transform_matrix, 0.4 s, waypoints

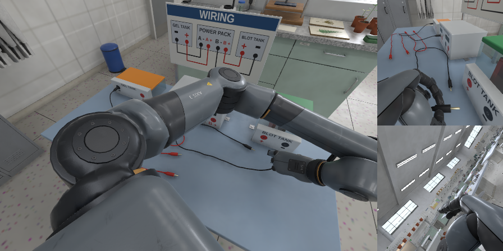R 510 -44 569, 71 69 12, 68 -73 12, 96, tips 17 -13 122, 29 106 123, 6 107 125, -18 107 121. L 524 62 71, 52 18 -84, 48 -87 11, 0, tips 15 -33 107, 25 -55 109, 6 -45 63, -14 -43 56. Base. Head 49 49. Camera 102 59 567, 43 50 -75, 75 -66 0
right matrix: -0.175 0.677 0.715 0.510 0.005 -0.725 0.689 -0.044 0.985 0.124 0.123 0.569; gripper: 0.096; thumb: 0.017 -0.013 0.122; index: 0.029 0.106 0.123; middle: 0.006 0.107 0.125; ring: -0.018 0.107 0.121
left matrix: 0.710 0.476 0.519 0.524 0.456 -0.873 0.176 0.062 0.537 0.112 -0.836 0.071; gripper: 0.000; thumb: 0.015 -0.033 0.107; index: 0.025 -0.055 0.109; middle: 0.006 -0.045 0.063; ring: -0.014 -0.043 0.056
base: 0.000 0.000 0.000
head: 0.853 0.849

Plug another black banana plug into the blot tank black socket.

right matrix: -0.174 0.678 0.714 0.511 0.005 -0.724 0.690 -0.043 0.985 0.124 0.123 0.568
left matrix: 0.686 0.631 0.363 0.540 0.606 -0.771 0.195 0.054 0.403 0.086 -0.911 0.043; thumb: 0.019 -0.044 0.103; index: 0.024 -0.045 0.103; middle: 0.006 -0.045 0.064; ring: -0.013 -0.043 0.056
base: 0.000 0.000 -0.001
head: 0.850 0.849
